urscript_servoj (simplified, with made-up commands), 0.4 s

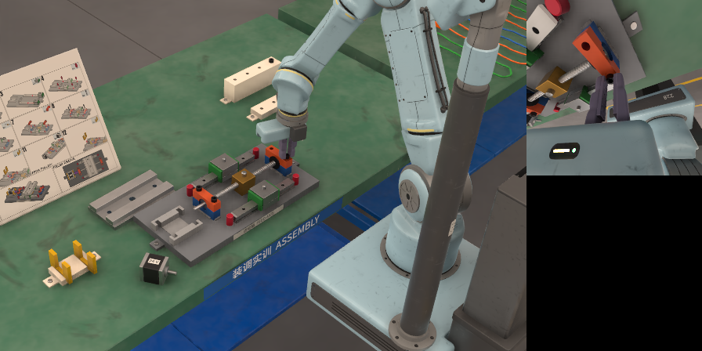R joints 20 25 28 132 -32 32 -142, 425 22 80, 0 1 -100, -33 -94 -1, 10. Torso joints 526. Base. Camera -554 1141 1217, 53 -56 -63, -70 -71 4
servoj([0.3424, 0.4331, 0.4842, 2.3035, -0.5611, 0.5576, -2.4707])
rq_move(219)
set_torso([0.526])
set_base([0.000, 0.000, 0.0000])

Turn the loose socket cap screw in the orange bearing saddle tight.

servoj([0.1127, 0.4008, 0.2197, 2.3126, -0.3249, 0.5115, -1.7310])
rq_move(254)
